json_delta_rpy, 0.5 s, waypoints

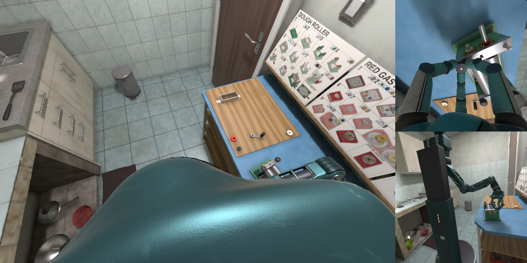R 5 -498 116, 0 0 -100, 75 67 0, 18, tips 0 -17 151, 15 9 151, -14 8 152. Base. Camera 91 -23 812, 45 -16 -88, -34 -94 0

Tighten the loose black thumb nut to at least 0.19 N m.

{"arm": {"position": {"x": -0.1, "y": 1.5, "z": 1.0}, "rotation": {"roll": -0.2, "pitch": 0.1, "yaw": -63.8}, "grip": 0.02, "thumb": {"thumb_x": 0.0, "thumb_y": 20.0, "thumb_z": -11.0}, "index": {"index_x": -25.0, "index_y": -15.0, "index_z": -17.0}, "middle": {"middle_x": 26.0, "middle_y": -15.0, "middle_z": -18.0}}, "base": {"forward": -0.1, "left": 0.0, "turn_left": 0.0}}
